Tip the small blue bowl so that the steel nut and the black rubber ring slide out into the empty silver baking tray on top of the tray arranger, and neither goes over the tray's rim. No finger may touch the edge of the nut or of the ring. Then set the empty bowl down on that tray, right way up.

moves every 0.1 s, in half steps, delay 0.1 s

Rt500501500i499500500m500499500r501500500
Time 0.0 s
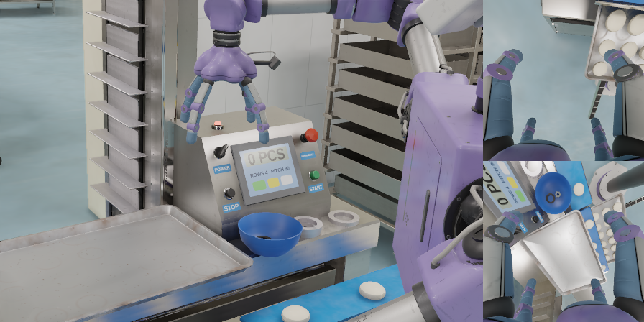C519 R495606615500600499442500419195t500390679i609500679m500609679r391500679 L408685429500600500509500600195t500610679i610500679m500390679r390500679

R501512499501496499500t500512500i488500500m500488500r512500500
R506530497505490493500
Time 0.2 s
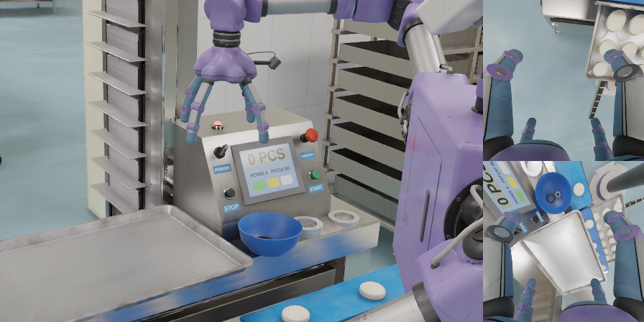C519 R495606615500600499442500418195t500392679i608500679m500608679r392500679 L408685429500600500509500600195t500610679i610500679m500390679r390500679

R510546496506486489500t500510499i490500499m500490499r510500499
R510552496506484489500t500506499i490500499m500490499r510500499
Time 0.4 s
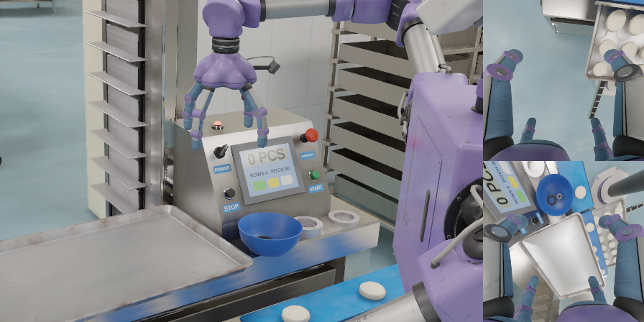C519 R496609615502600501445502416179t500401679i599500679m500599679r401500679 L408685429500600500509500600195t500610679i610500679m500390679r390500679

R513556496506482489500t500505500i489500500m500489500r511500500
R513560496508482488500t500505500i488500500m500488500r512500500
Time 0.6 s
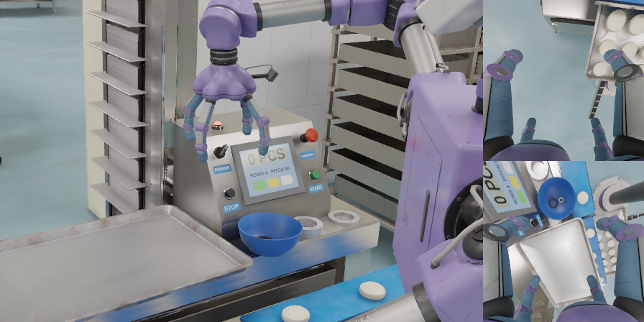C519 R498616615507600504452507413166t500406679i592500679m500592679r408500679 L408685429500600500509500600195t500610679i610500679m500390679r390500679

R514564495508480488500t500507500i487500500m500487500r513500500
R516566496508480488500t500508500i488500500m500488500r512500500
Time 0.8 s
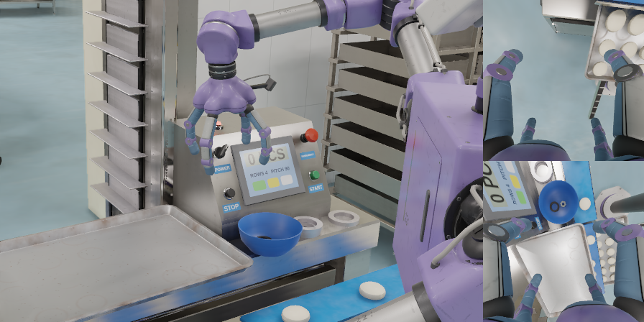C519 R499621614511599506457511410159t500408679i586500679m500586679r414500679 L408685429500600500509500600195t500610679i610500679m500390679r390500679

R517566498508480488500t500509500i488500500m500488500r512500500
R516566496508478488500t500509500i488500500m500488500r512500500
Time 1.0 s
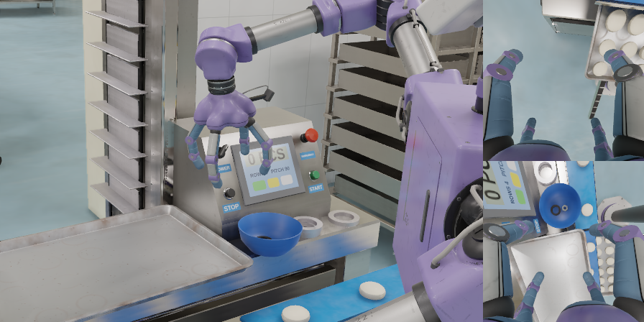C519 R501630614516598511466516407142t500415679i576500679m500576679r424500679 L408685429500600500509500600195t500610679i610500679m500390679r390500679

R517564498508478488500t500509500i488500500m500488500r512500500
R518562499506480486500t500509500i488500500m500488500r512500500
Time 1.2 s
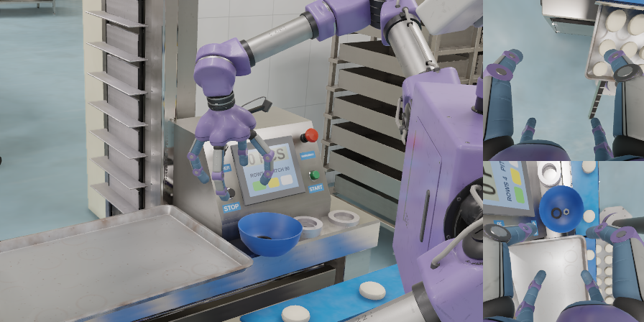C519 R503637614520597515475520405129t500421679i569500679m500569679r431500679 L408685429500600500509500600195t500610679i610500679m500390679r390500679

R517560498505480487500t500509500i488500500m500488500r512500500
R516556496506480489500t500511500i488500500m500488500r512500500
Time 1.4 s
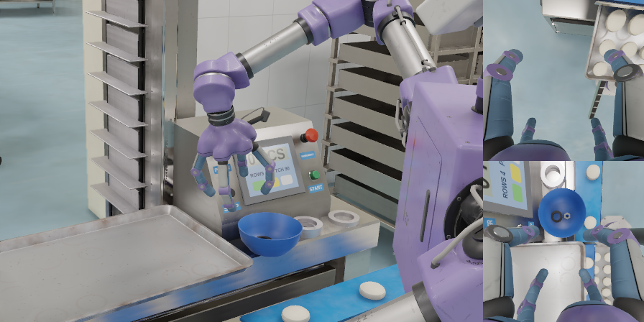C519 R506644614524595519484523404116t500427679i562500679m500562679r438500679 L408685429500600500509500600195t500610679i610500679m500390679r390500679

R516550499505482490500t500512500i488500500m500488500r512500500
R514546501505484490500t500512500i488500500m500488500r512500500
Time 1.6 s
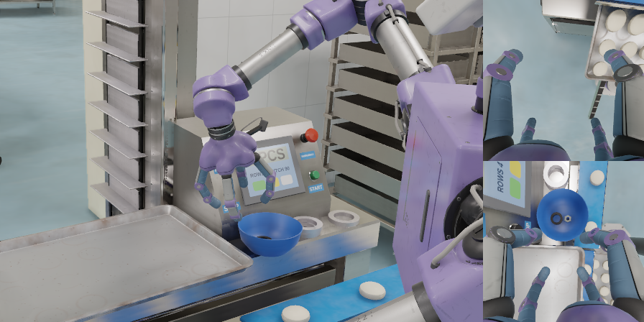C519 R507650614526594523492526404101t500434679i554500679m500554679r446500679 L408685429500600500509500600195t500610679i610500679m500390679r390500679

R513540499505486493500t500512500i488500500m500488500r512500500
R510534499503488494500t500512500i488500500m500488500r512500500
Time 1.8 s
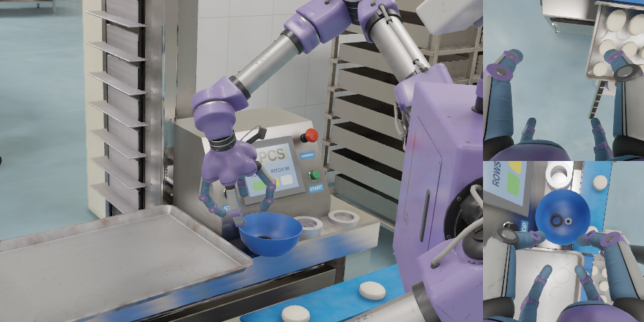C519 R509654614528593525497527404089t500440679i549500679m500549679r451500679 L408685429500600500509500600195t500610679i610500679m500390679r390500679

R506522500502492496500t500512500i488500500m500488500r512500500
R503508500t500512500i489500500m500489500r511500500
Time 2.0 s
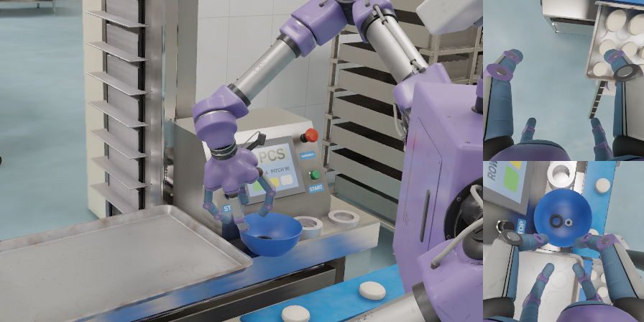C519 R510659614529592528503529404070t500450679i540500679m500540679r460500679 L408685429500600500509500600195t500610679i610500679m500390679r390500679

Rt500512500i494500500m500494500r506500500
Rt500512500i496500500m500496500r504500500
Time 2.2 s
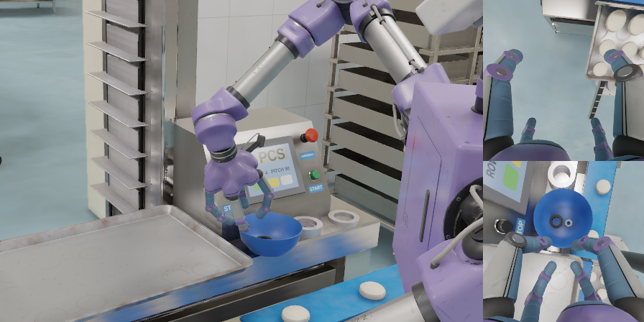C519 R510659614529591529504529404056t500458679i533500679m500533679r467500679 L408685429500600500509500600195t500610679i610500679m500390679r390500679

Rt500503499i493500498m500493498r507500498
Rt500501500i499500500m500499500r501500500
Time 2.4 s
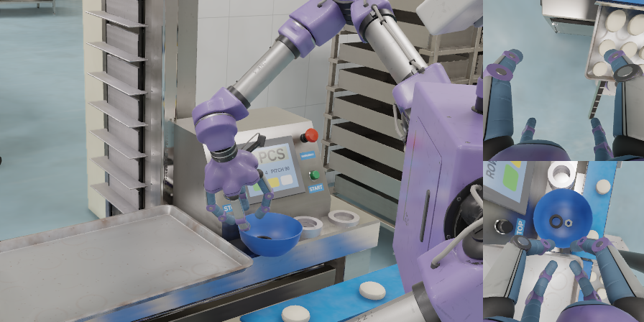C519 R510659614529591529504529404047t500465679i531500679m500531679r469500679 L408685429500600500509500600195t500610679i610500679m500390679r390500679

Rt500505498i493500497m500493497r507500497
R501514504t500516494i481500490m500481490r519500490
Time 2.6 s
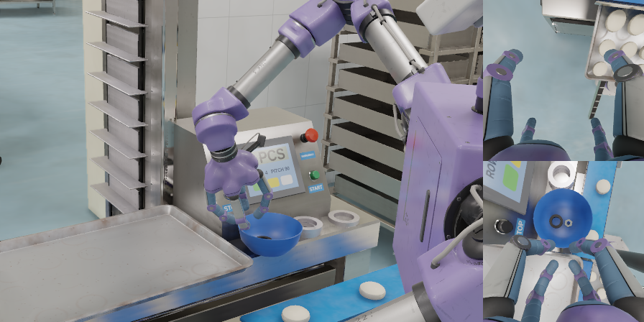C519 R510659614529591529504529404045t500465678i529500678m500529678r471500678 L408685429500600500509500600195t500610679i610500679m500390679r390500679

R505532509t500503501i503500501m500503501r497500501
R508544512t500501500i498500499m500498499r502500499
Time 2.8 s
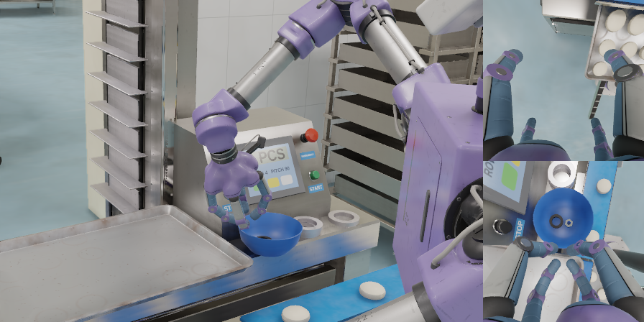C519 R510661615529591529504529404024t500475675i518500673m500518673r482500673 L408685429500600500509500600195t500610679i610500679m500390679r390500679

R509546510t500495503i512500505m500512505r488500505
R511544509
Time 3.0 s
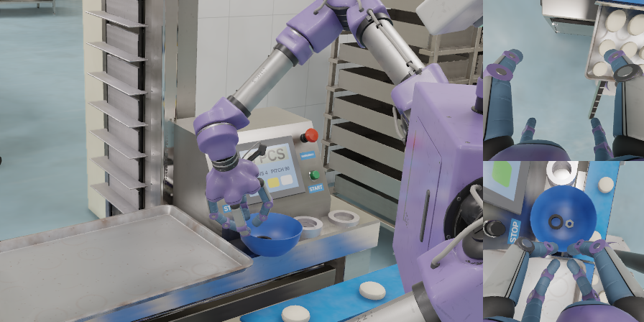C519 R512666616529591528504528404032t500472677i523500676m500523676r477500676 L408685429500600500509500600195t500610679i610500679m500390679r390500679

R509540510i507500503m500507503r493500503
R508532509t500499501
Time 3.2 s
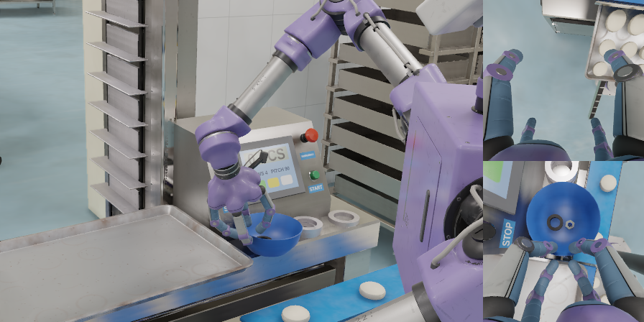C519 R513671617529591528504529404039t500470678i529500678m500529678r471500678 L408685429500600500509500600195t500610679i610500679m500390679r390500679

R505524506
R503514503
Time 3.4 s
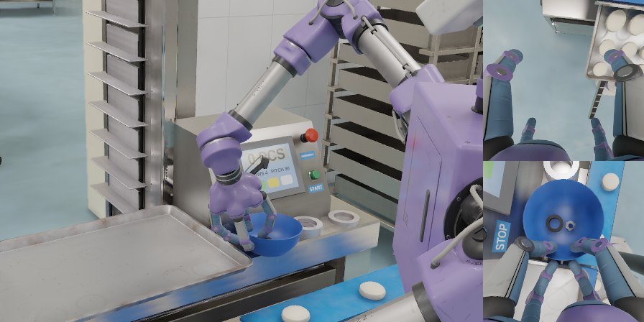C519 R514674618529591528504529404041t500470679i530500679m500530679r470500679 L408685429500600500509500600195t500610679i610500679m500390679r390500679

hold
hold
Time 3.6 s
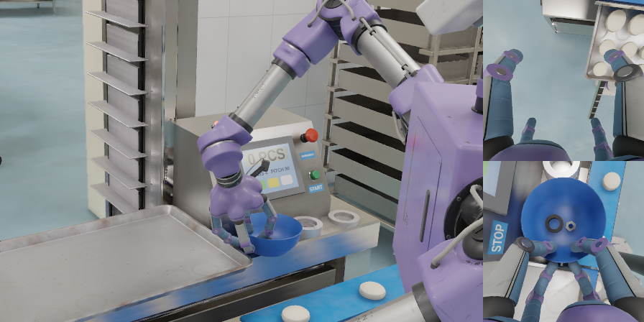C519 R514675618529591529504529404042t500469679i530500679m500530679r470500679 L408685429500600500509500600195t500610679i610500679m500390679r390500679

Rt500501500i499500500m500499500r501500500
Rt500505500i495500500m500495500r505500500
Rt500505500
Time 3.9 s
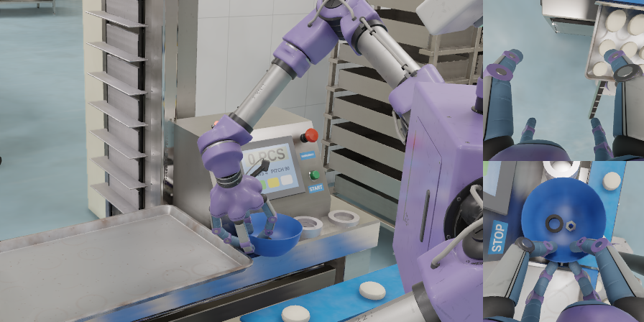C519 R514675618529591529504529404040t500470679i530500679m500530679r470500679 L408685429500600500509500600195t500610679i610500679m500390679r390500679

Rt500505500i495500500m500495500r505500500
Rt500505500i495500500m500495500r505500500
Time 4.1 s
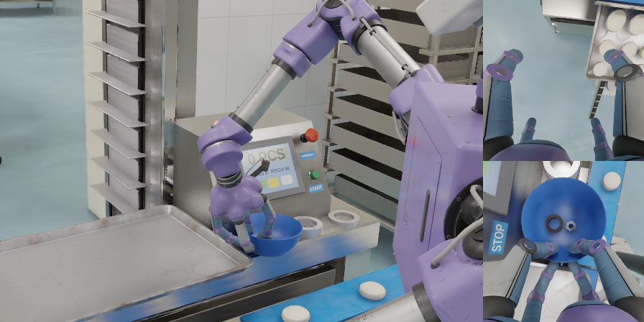C519 R514675618529591529504529404033t500474679i526500679m500526679r474500679 L408685429500600500509500600195t500610679i610500679m500390679r390500679

Rt500505500i495500500m500495500r505500500
Rt500505500i495500500m500495500r505500500
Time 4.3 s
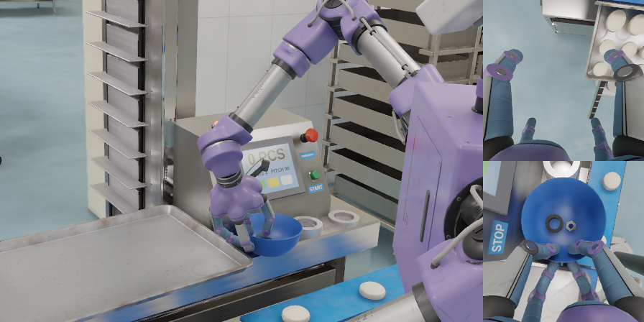C519 R514675618529591529504529404027t500477679i524500679m500524679r476500679 L408685429500600500509500600195t500610679i610500679m500390679r390500679

Rt500505500i494500500m500494500r506500500
Rt500505500i494500500m500494500r506500500
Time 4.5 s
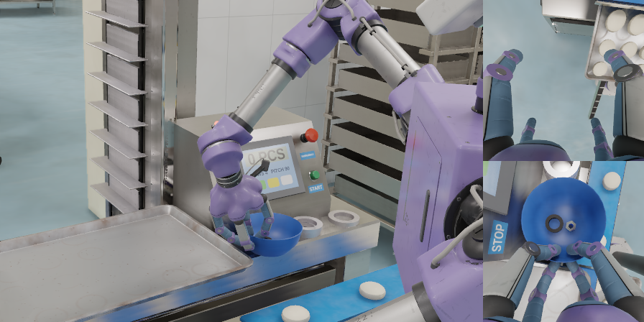C519 R514675618529591529504529404021t500480679i521500679m500521679r479500679 L408685429500600500509500600195t500610679i610500679m500390679r390500679

Rt500505500i494500500m500494500r506500500
Rt500505499i494500499m500494499r501500499
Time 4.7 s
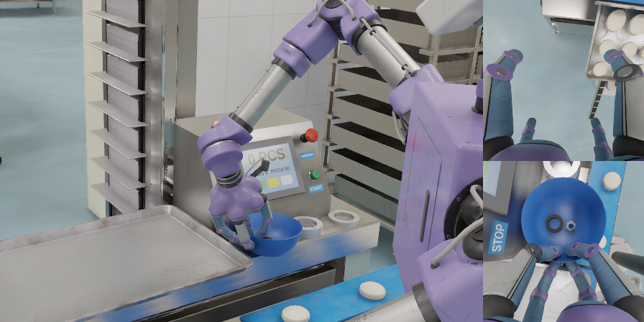C519 R514675618529591529504529404014t500484679i517500679m500517680r482500680 L408685429500600500509500600195t500610679i610500679m500390679r390500679

Rt500505500i494500499m500498499
Rt500505500i494500500r500500499
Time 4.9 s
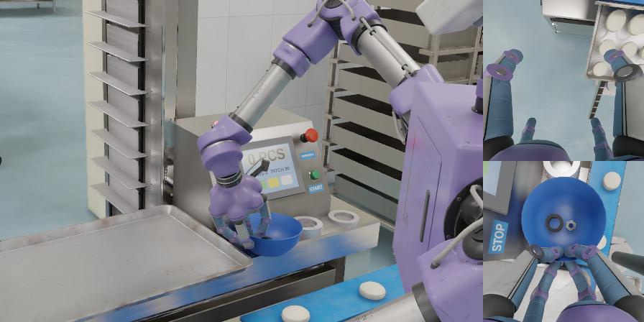C519 R514675618529591529504529404010t500486679i515500679m500516680r483500680 L408685429500600500509500600195t500610679i610500679m500390679r390500679

Rt500504497i493500496m500491495r509500496
Rt500511491i481500487m501478487r522500488
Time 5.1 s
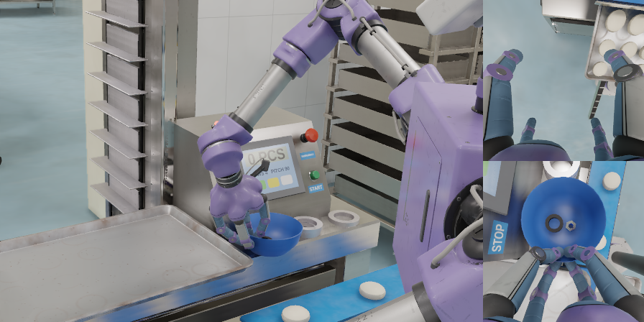C519 R514675618529591529504529404008t500488680i513500680m500516679r482500679 L408685429500600500509500600195t500610679i610500679m500390679r390500679

Rt500515489i476500483m501473483r526500484
Ri478501484m501477485r522499486
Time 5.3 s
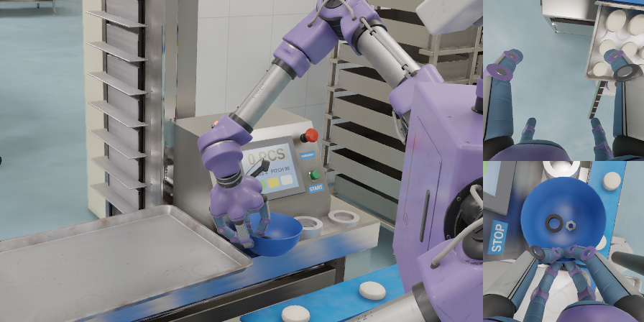C519 R514675618529591529504529404004t500488678i511499678m499512678r487501677 L408685429500600500509500600195t500610679i610500679m500390679r390500679

R500494500m501478486r520498488
R500488500i478502485r519498488
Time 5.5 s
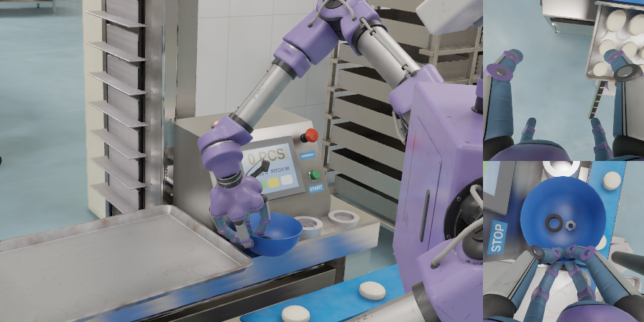C519 R514675618529591528504529404004t500489678i511499678m499512678r487501677 L408685429500600500509500600195t500610679i610500679m500390679r390500679

R500476497
R499464496
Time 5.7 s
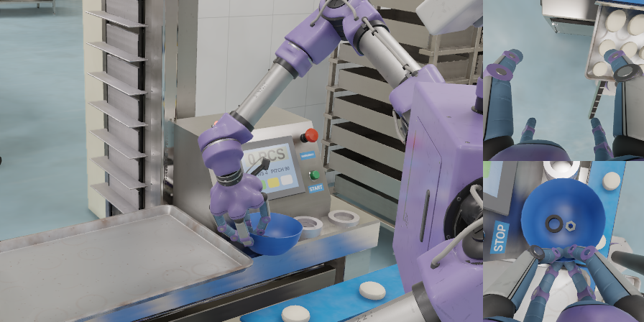C519 R514674618528592528504528404004t500488678i511499678m499512678r487501677 L408685429500600500509500600195t500610679i610500679m500390679r390500679

R499454496t500516490i476502484m502476485r521496487
R500454494t500519488i473502481m502473482r524496484
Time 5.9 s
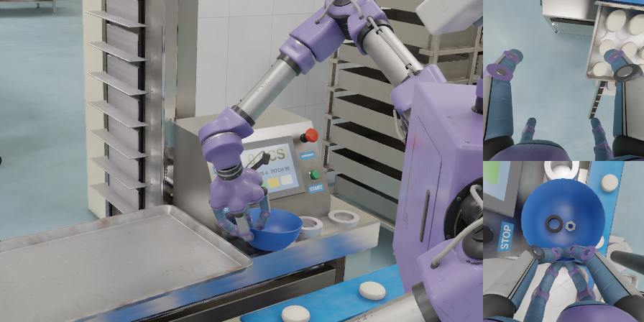C519 R513670618528592528504528404004t500488678i511499678m499512678r487501677 L408685429500600500509500600195t500610679i610500679m500390679r390500679

R500468494t500521486i470502478m502471479r527496481
R500486497t500522485i469503476m502470478r528496480
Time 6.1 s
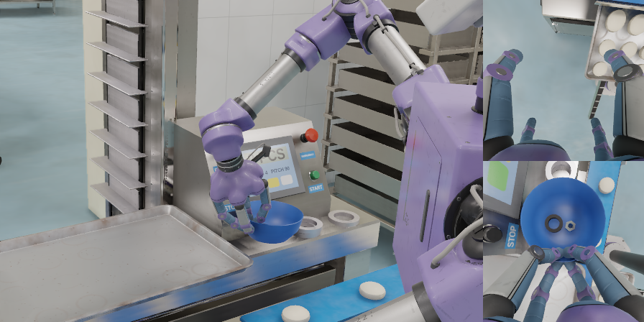C519 R513665617528592528504528404004t500489678i511499678m499512678r487501677 L408685429500600500509500600195t500610679i610500679m500390679r390500679

hold
Rm503470478
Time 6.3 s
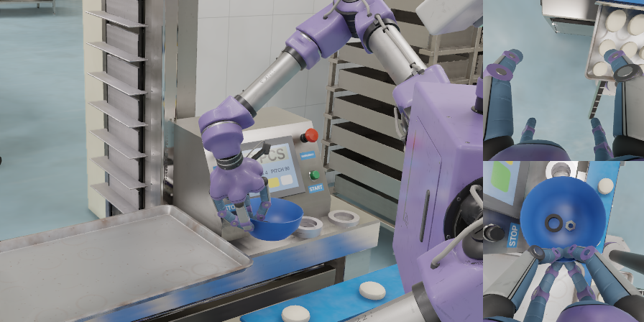C519 R513664617528592528504528404003t500489678i511499678m499512678r488501677 L408685429500600500509500600195t500610679i610500679m500390679r390500679

hold
R500498500503500497500
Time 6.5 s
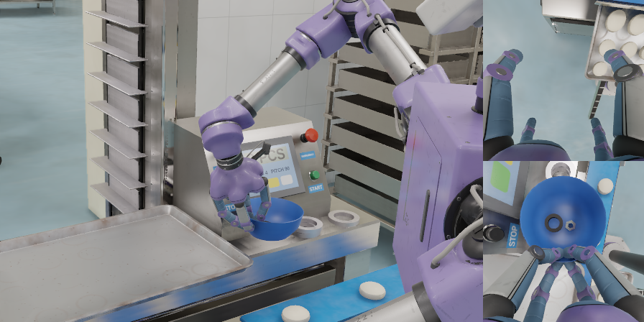C519 R513664617528592528504528404003t500489678i511499678m499512678r488501677 L408685429500600500509500600195t500610679i610500679m500390679r390500679

R497494497501500499500r527494480
R484484485494502503500
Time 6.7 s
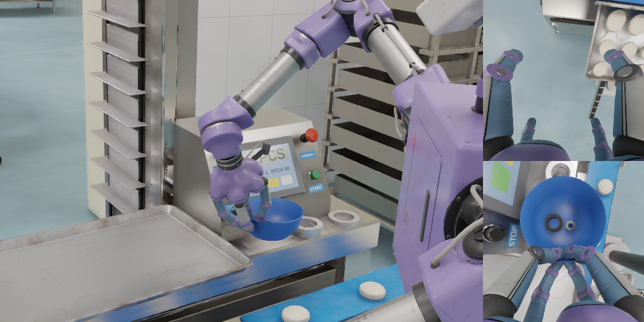C519 R513664617529591529504529404003t500489678i511499678m499512678r488501677 L408685429500600500509500600195t500610679i610500679m500390679r390500679

R471474475488502508500
R460468469484502509500
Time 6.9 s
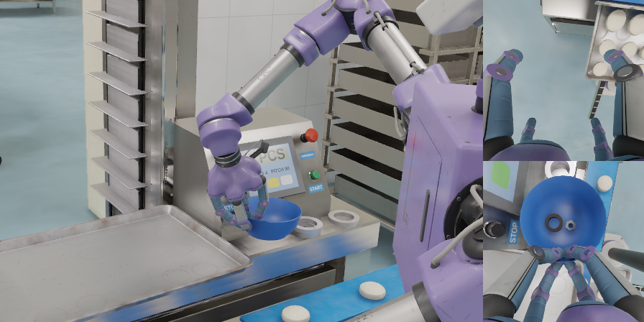C519 R511662615527593525503525403003t500489678i511499678m499511678r488501677 L408685429500600500509500600195t500610679i610500679m500390679r390500679

R455466466481502512500
R449468465480502513500m504470478r527493481
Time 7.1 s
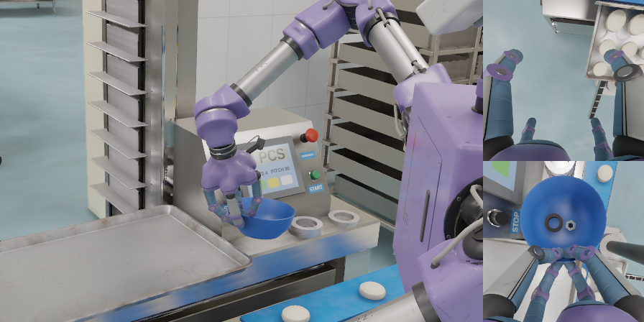C519 R506659611523595519501519402003t500489678i511499678m499511678r488501677 L408685429500600500509500600195t500610679i610500679m500390679r390500679

R445470464477502516500
R439472466477502519500
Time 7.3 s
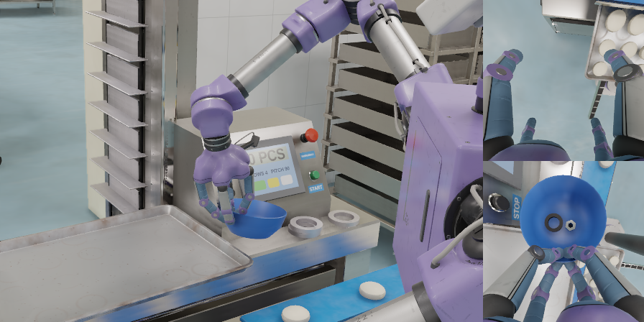C519 R502657608519597513500513401003t500489678i511499678m499511678r488501677 L408685429500600500509500600195t500610679i610500679m500390679r390500679

R435474468475500520500
R431478469475500523500
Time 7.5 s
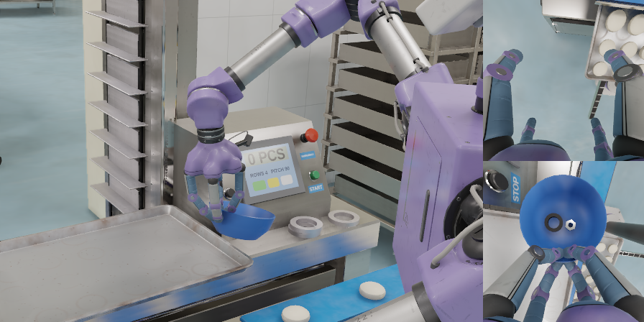C519 R493653603511599502499502400003t500489678i511499678m499511678r488501677 L408685429500600500509500600195t500610679i610500679m500390679r390500679

R426482470474498524500
R426486473472498526500i469504476m505470479r526492482
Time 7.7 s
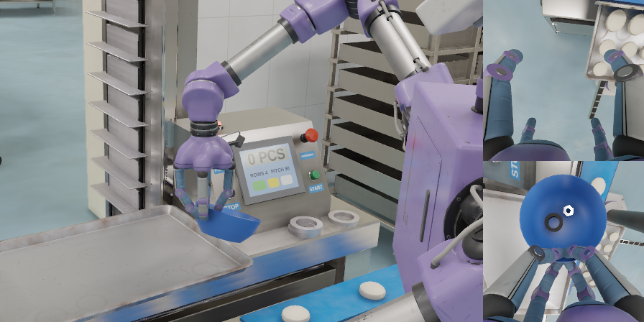C519 R487652600504600495499495400003t500489678i511499678m499511678r488501677 L408685429500600500509500600195t500610679i610500679m500390679r390500679

R425488477473500527500
R426490479475500529500
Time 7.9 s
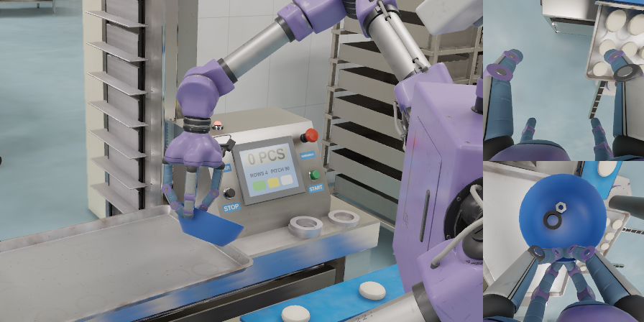C519 R477650595493598482501482402003t500489678i511499678m499511678r488501677 L408685429500600500509500600195t500610679i610500679m500390679r390500679

R427492480475500529500
R429494481473500530500
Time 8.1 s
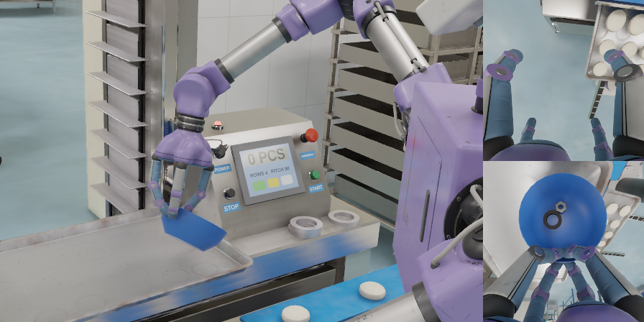C519 R468649593482595473504473404003t500489678i511499678m499511678r488501677 L408685429500600500509500600195t500610679i610500679m500390679r390500679

R431496484475502532500i468504475m505471479r526491482
R437496487476504530500
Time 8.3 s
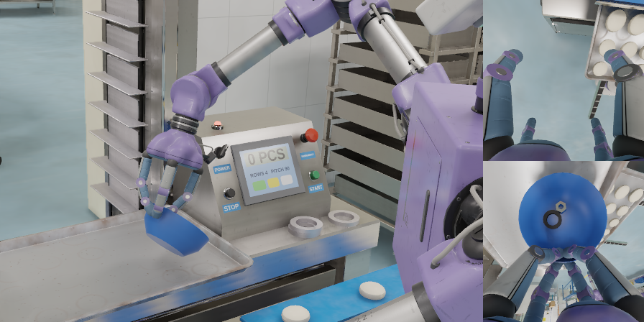C519 R460648590472589464507465407002t500489678i511499678m499511678r488500677 L408685429500600500509500600195t500610679i610500679m500390679r390500679

R444496489476506530500
R451498491478508529500
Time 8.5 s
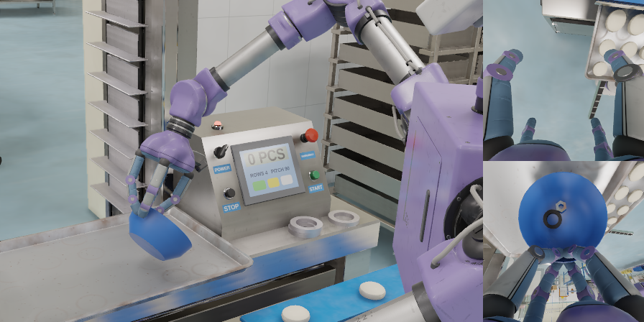C519 R453647589463582457510458410002t500489678i511499678m500511678r488500677 L408685429500600500509500600195t500610679i610500679m500390679r390500679

R458498493479508527500
R463496493479508527500
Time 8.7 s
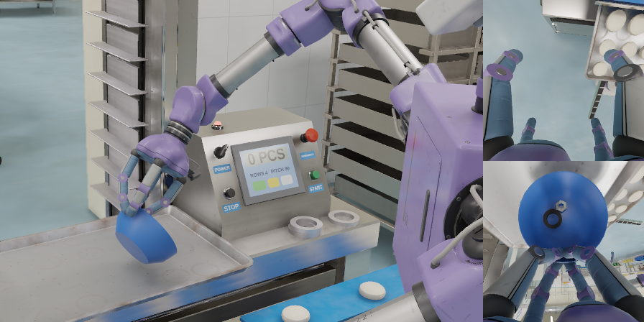C519 R448647587453574452512451413002t500489678i511499678m500511678r488500677 L408685429500600500509500600195t500610679i610500679m500390679r390500679

R468498494481510526500m505472479r525490482
R472498496481512526500
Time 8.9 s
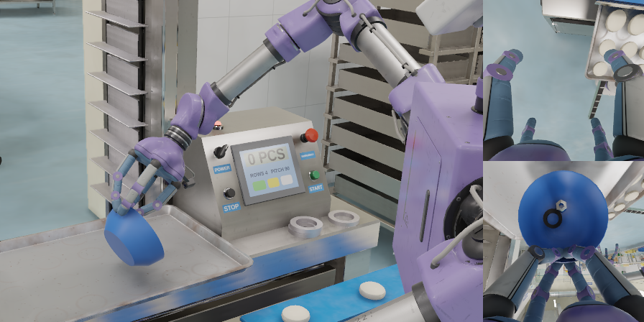C519 R444646586445565448515446417002t500489678i511499678m500511678r488500677 L408685429500600500509500600195t500610679i610500679m500390679r390500679

R475498496479512527500
R480500496478514529500
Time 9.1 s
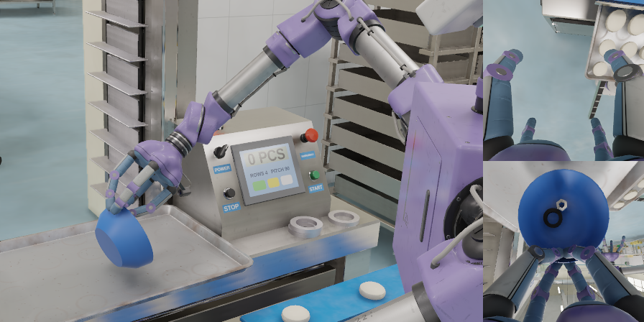C519 R441646586439559447516443419002t500489678i511499678m500511677r488500677 L408685429500600500509500600195t500610679i610500679m500390679r390500679

R483500496478516529500
R487500498479516530500
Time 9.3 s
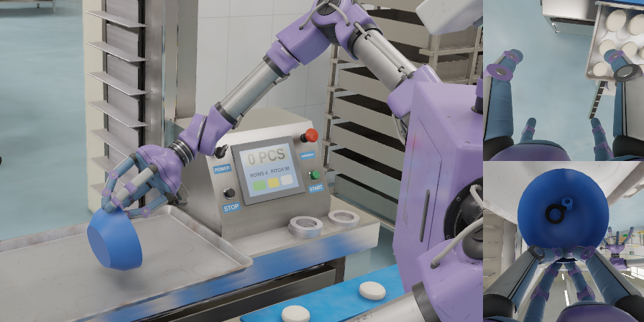C519 R438645585429545446519437424002t500489678i511499677m499510677r488500677 L408685429500600500509500600195t500610679i610500679m500390679r390500679

R492500500480518529500
R497500500482518528500i468505475m506472480r524490483
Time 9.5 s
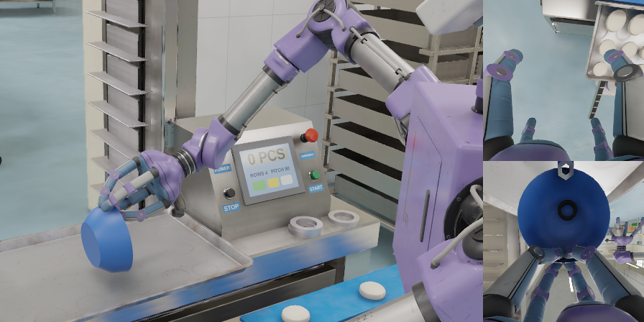C519 R436645585423535447521435427002t500489678i510499677m499510677r488500677 L408685429500600500509500600195t500610679i610500679m500390679r390500679

R500502500483518529500
R503502500485516528500
